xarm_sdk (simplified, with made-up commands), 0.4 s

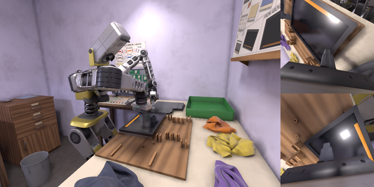R 342 -94 76, 1 0 -100, -88 47 -1, 0. L 349 196 73, 13 -57 -81, -19 79 -59, 0. Base. Camera 551 -804 401, -28 94 -20, 96 28 -4
right.set_servo_cartesian([341.7, -94.0, 75.5, -179.3, 0.2, -118.3])
right.set_gripper_position(0)
left.set_servo_cartesian([349.0, 196.4, 73.3, -144.2, 0.0, -166.7])
left.set_gripper_position(0)
base.move(0.0, 0.0, 0.0)

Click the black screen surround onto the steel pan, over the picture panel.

right.set_servo_cartesian([309.3, -134.3, 69.1, -179.9, 0.1, -126.5])
left.set_servo_cartesian([349.0, 196.5, 73.7, -144.2, 0.0, -166.6])
